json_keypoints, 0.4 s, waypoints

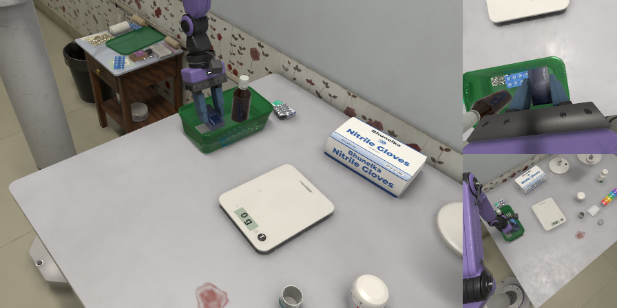R 456 -37 94, 24 -30 -92, -78 -63 1, 38. Camera 492 -782 680, 2 72 -69, 100 4 8
{"arm": {"points": [427.3, -1.3, 204.5, 478.1, -19.1, 93.5, 433.1, -55.5, 93.8]}}

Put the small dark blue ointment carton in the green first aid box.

{"arm": {"points": [425.9, -1.5, 154.0, 473.7, -22.4, 43.2, 436.4, -52.7, 43.3]}}
